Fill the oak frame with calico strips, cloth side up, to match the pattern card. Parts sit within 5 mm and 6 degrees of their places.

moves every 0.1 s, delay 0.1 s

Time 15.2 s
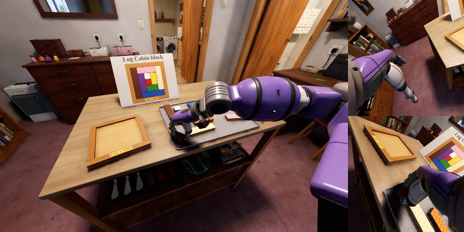C538 R506590337500600500418500557028t515525624i523568625m506569625r490540564e600538308 L379535249500600500558500419096t515512623i521394624m504394625r488393622e392533170 E465537

Rr500500497
R501496500i499486496r500500497
R501492500r500501497
R500485500
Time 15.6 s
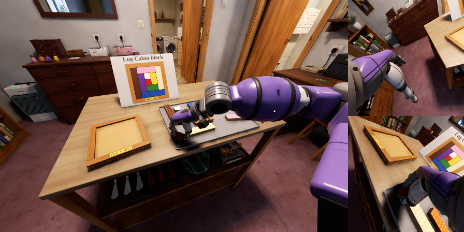C538 R506589337500600500418500557028t515525624i523568625m506568624r490540560e600537308 L379535249500600500558500419096t515512623i521394624m504394625r488393622e392533170 E465537

R497479500500501501500r500501497
R487474500500504500500
R473473500500508500500
R456477501500511500500t502527491r500501499e453511537
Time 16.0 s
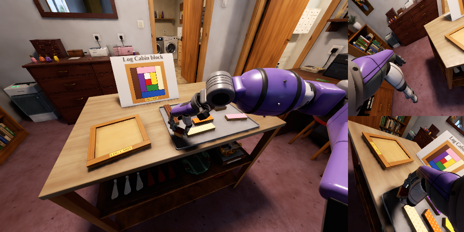C538 R504581337499600500419499559028t515525624i524568625m506568624r490542557e598537310 L379535249500600500558500419096t515512623i521394624m504394625r488393622e392533170 E465537

R443483502500513500500e435511542
R434489503500513500500e422511540
R430494502500514500500e415510531
R430499502500514500500e416506521
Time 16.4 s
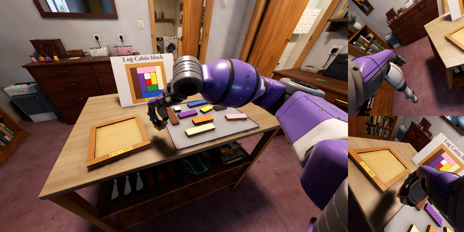C538 R482574337499600500430500572028t515525624i524568625m506569624r490543556e573542325 L379535249500600500558500419096t515512623i521394624m504394625r488393622e392533170 E465537

R429501502501514500500
R435508501501513500500
R442510501501512500500
R460513501501510500500
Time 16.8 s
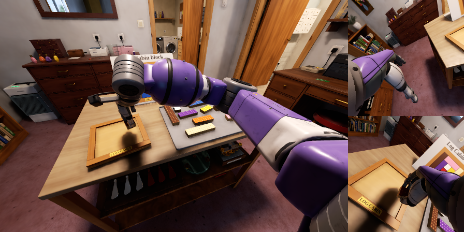C538 R454574338500600499446501584028t515525624i524568625m506569624r490543556e540544331 L379535249500600500558500419096t515512623i521394624m504394625r488393622e392533170 E465537

R477513501501507501500
R490510501
hold
R500502501500501500500
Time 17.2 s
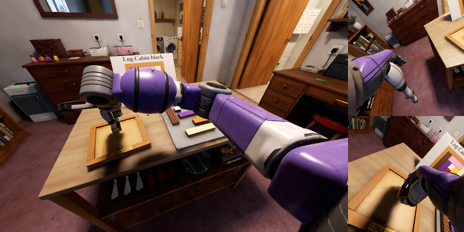C538 R442578338500600500455500589028t515525624i524568625m506569624r490543556e527546329 L379535249500600500558500419096t515512623i521394624m504394625r488393622e392533170 E465537

hold
R500501500
hold
R500501500
R499507500500501500500
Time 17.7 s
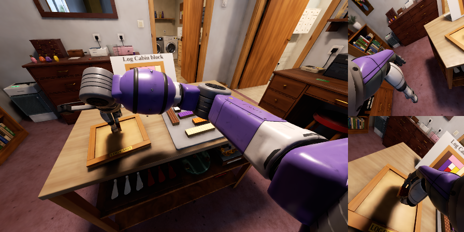C538 R442579338500600500456500590028t515525624i524568625m506569624r490543556e526546329 L379535249500600500558500419096t515512623i521394624m504394625r488393622e392533170 E465537

R499513501500503500500
R499516501e500504499
R499514500
R500511500
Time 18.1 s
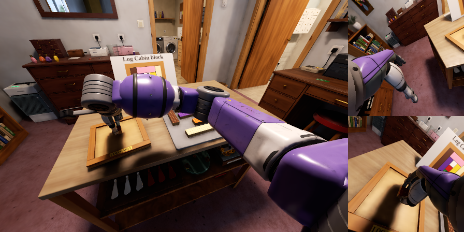C538 R442584339500600500458500591028t515525624i524568625m506569624r490543556e526548328 L379535249500600500558500419096t515512623i521394624m504394625r488393622e392533170 E465537

R500507500
R500504500
hold
hold
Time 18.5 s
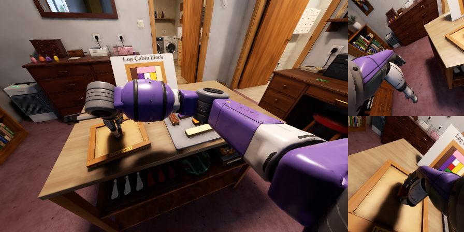C538 R441587339500600500458500591028t515525624i524568625m506569624r490543556e526549328 L379535249500600500558500419096t515512623i521394624m504394625r488393622e392533170 E465537

hold
R500501500t501514496i499493498m500494498
Rt500501500i500499500m500499500
Rt500499500i500501500m500501500
R500501500t500499500i500502500m500502500
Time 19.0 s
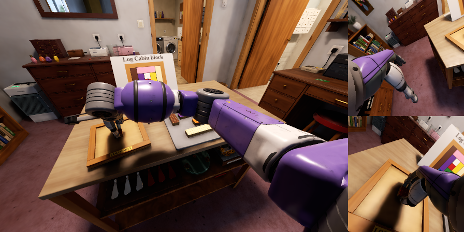C538 R441587339500600500458500591030t515524624i524569625m506569625r490543556e526549328 L379535249500600500558500419096t515512623i521394624m504394625r488393622e392533170 E465537

Rt500499500i500502500m500502500
R500499500t500498500i500503500m500503500
R500493500t500491500i500508500m500508500r500499504
R500485500t500490500i500509500m500509500r500499505
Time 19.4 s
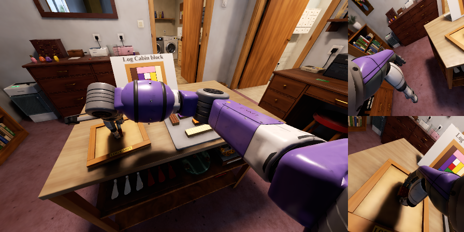C538 R441586339500600500458500591039t515520624i524574625m506574625r490542557e526549328 L379535249500600500558500419096t515512623i521394624m504394625r488393622e392533170 E465537

R500478500i500507500r500499505
R502476502r500499505
R513477510500501500500r500499505
R527480521500503500500
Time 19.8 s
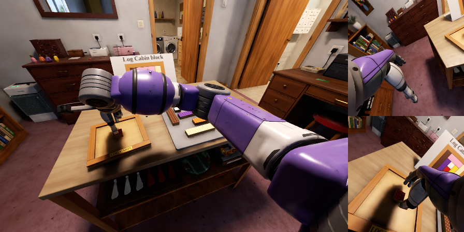C538 R442578339500600500458500591053t515513624i524580625m506581625r490541563e526546329 L379535249500600500558500419096t515512623i521394624m504394625r488393622e392533170 E465537

R540486531500503500500e538491507
R548491537500503500500e546494505
R553496541500503500500e551496502
R553499541500503500500e549496499
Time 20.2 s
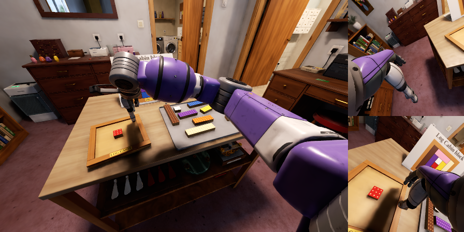C538 R462573355499600500463500593053t515512624i524581625m506581625r490541566e545543331 L379535249500600500558500419096t515512623i521394624m504394625r488393622e392533170 E465537

R554500542500503500500
R554502542500503500500
R554504541500503499500
R554506542500503499500
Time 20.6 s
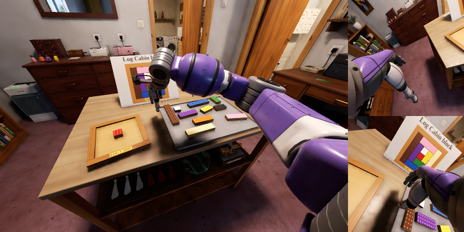C538 R482573370499600500466500594053t515512624i524581625m506581625r490541566e560542330 L379535249500600500558500419096t515512623i521394624m504394625r488393622e392533170 E465537

R549508538500503500500e531497490
R543510533501503500500
R531510524501502500500
R519510515
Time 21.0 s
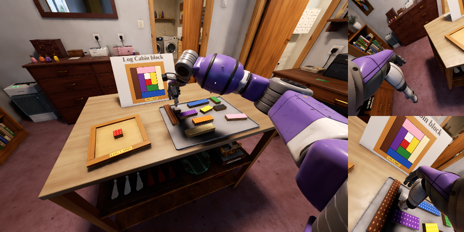C538 R502577386500600500470500595053t515512624i524581625m506581625r490541566e574542325 L379535249500600500558500419096t515512623i521394624m504394625r488393622e392533170 E465537

R509508507500501500500
R503504502
hold
hold
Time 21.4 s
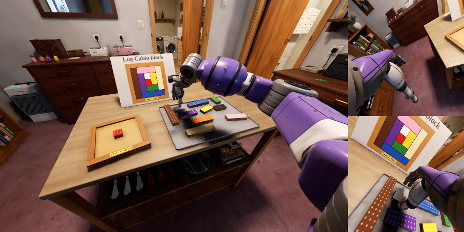C538 R505579387500600500471500596053t515512624i524581625m506581625r490541566e576543324 L379535249500600500558500419096t515512623i521394624m504394625r488393622e392533170 E465537

R500511500t500506500i500495500m500496500
R500522501
R500527501i500495500m500496500
R500523500t500504500i500495500m500496500
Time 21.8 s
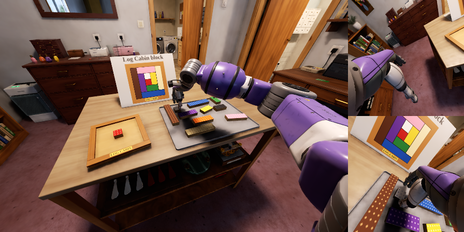C538 R504585388500600500471500596045t515517624i524576625m506577625r490541566e576544324 L379535249500600500558500419096t515512623i521394624m504394625r488393622e392533170 E465537

R500515500i500495500m500496500
R500508500t500503500i500495500m500496500
R500503500t500503500i500495500m500496500
Rt500504500i500495500m500496500
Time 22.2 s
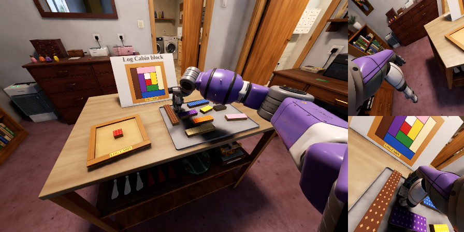C538 R504591388500600500471500596035t515521624i524570625m506572625r490541566e576546324 L379535249500600500558500419096t515512623i521394624m504394625r488393622e392533170 E465537

Ri500495500m500496500
Rt500499500i500501500m500496500
Ri500501500m500496500
Rt501506499i500496499m500499500
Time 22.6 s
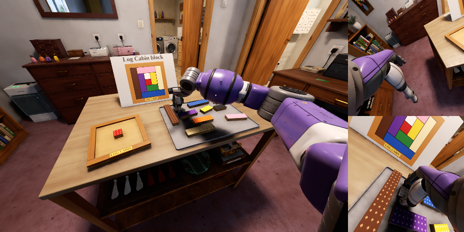C538 R504591388500600500471500596032t515520624i524568626m506568625r490541566e576546324 L379535249500600500558500419096t515512623i521394624m504394625r488393622e392533170 E465537

Rt502518496i499490498m500495498r500500498
Rt502528492i498486496m500491496r500500497
R500499500t502529491i498485495m500488495r500500497
R500496500499499500500r500500497
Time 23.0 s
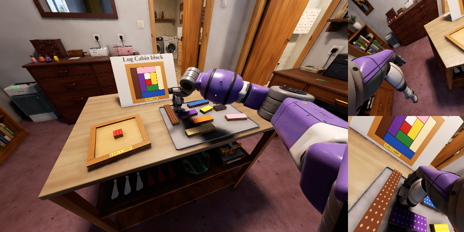C538 R505591388500600500471500596028t515524624i524567625m506567625r490541563e576546324 L379535249500600500558500419096t515512623i521394624m504394625r488393622e392533170 E465537

R500491500i498485495r500500497
R500485500t504528491r500500497
R498479499500498500500m499488495r500501497
R492476495500491500500
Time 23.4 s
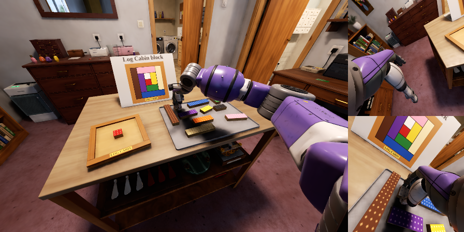C538 R504586387500600500470500595028t514524624i524566625m507567625r490541560e576545324 L379535249500600500558500419096t515512623i521394624m504394625r488393622e392533170 E465537

R483477490500482500500r500501498e498491502
R471480483500474500500e493492504
R460484476500469500500r500501498
R451488471500466500500
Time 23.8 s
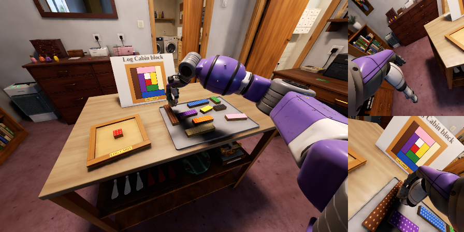C538 R496577382500600500444500583028t515524624i524566625m506567625r490542557e574542325 L379535249500600500558500419096t515512623i521394624m504394625r488393622e392533170 E465537

R448491469500465500500
R446494468499464500500
R446496468499465500500
R445499467500464501500e457501508
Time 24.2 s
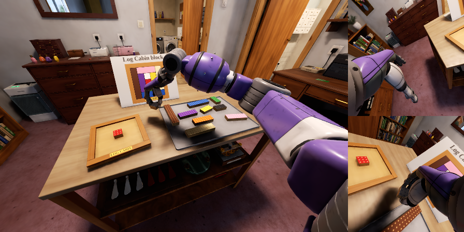C538 R474574369501600500411501545028t515524624i524566625m506567625r490543556e563543329 L379535249500600500558500419096t515512623i521394624m504394625r488393622e392533170 E465537

R446501467500464501500
R448503468500465500500
R448505469500465500500
R456508473500468501500
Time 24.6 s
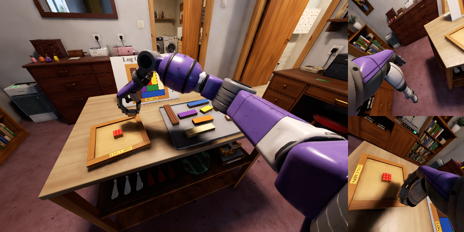C538 R451575355501600500400501495028t515524624i524566625m506567624r490543556e543544331 L379535249500600500558500419096t515512623i521394624m504394625r488393622e392533170 E465537

R464511478500472501500
R477511486501479500500
R488509493501486500500
R495506498500493500500
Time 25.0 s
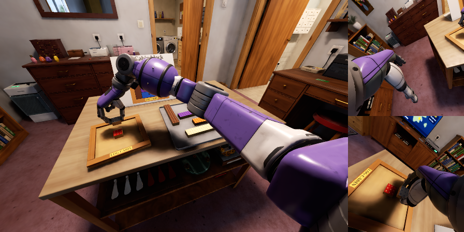C538 R438579348500600500409500459028t515524624i524566625m506567624r490543556e524545328 L379535249500600500558500419096t515512623i521394624m504394625r488393622e392533170 E465537

R499503500500497500500
hold
hold
hold
hold
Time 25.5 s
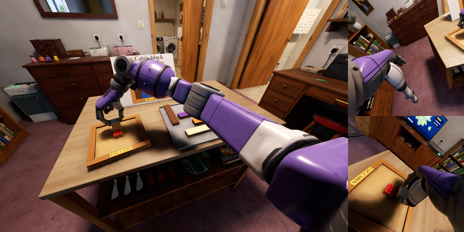C538 R437580347500600500411500455028t515524624i524566625m506567624r490543556e521545327 L379535249500600500558500419096t515512623i521394624m504394625r488393622e392533170 E465537

R500507500500502500500
R500514499500503500500
R501517499
R501515499e504504501
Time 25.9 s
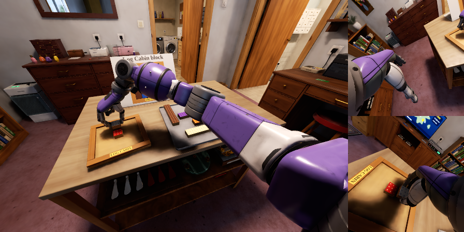C538 R437583347500600500409500458028t515524624i524566625m506567624r490543556e522547327 L379535249500600500558500419096t515512623i521394624m504394625r488393622e392533170 E465537

R501511498e504503501
R501506498
hold
R500501500
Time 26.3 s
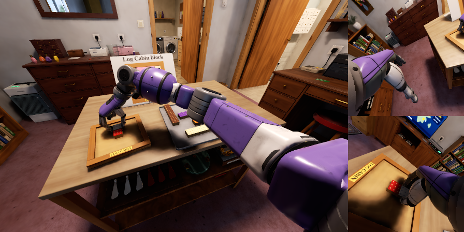C538 R438587346500600500409500458028t515524624i524566625m506567624r490543556e523549328 L379535249500600500558500419096t515512623i521394624m504394625r488393622e392533170 E465537

R500501500
hold
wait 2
Rt502515497i499492498m500494498
R500501500t500499500i500499500m500499500
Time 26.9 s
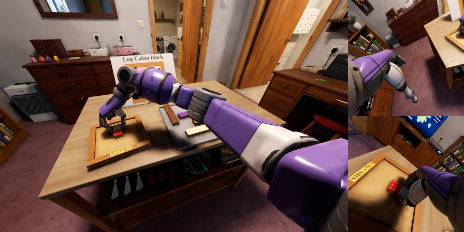C538 R438587346500600500409500458028t515524624i524566625m506567625r490543556e523549328 L379535249500600500558500419096t515512623i521394624m504394625r488393622e392533170 E465537

Ri500501500m500501500
Rt500499500i500502500m500502500
Rt500499500i500503500m500503500
R500499500t500498500i500503500m500503500
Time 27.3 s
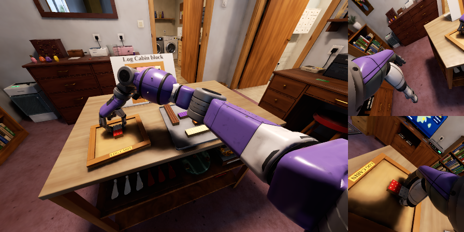C538 R438588346500600500409500458033t514521624i524568625m506569625r490543556e523549328 L379535249500600500558500419096t515512623i521394624m504394625r488393622e392533170 E465537

R500493500t500493500i500509500m500508500r500499504
R500485500t500492500i500511500m500510500r500499505
R500478500r500499505
R502476501500502500500t501497500r500499505
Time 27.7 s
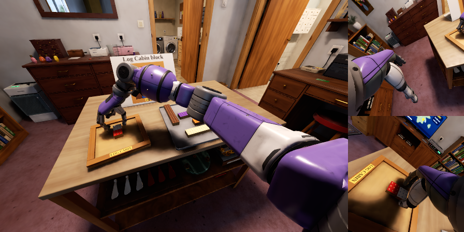C538 R438584346500600500409500457049t514514624i524579625m506579625r490542560e523548328 L379535249500600500558500419096t515512623i521394624m504394625r488393622e392533170 E465537

R514478505500508500500r500499505
R529481511500516500500
R545487517499520500500e553497508
R552492520499521500500e558497505
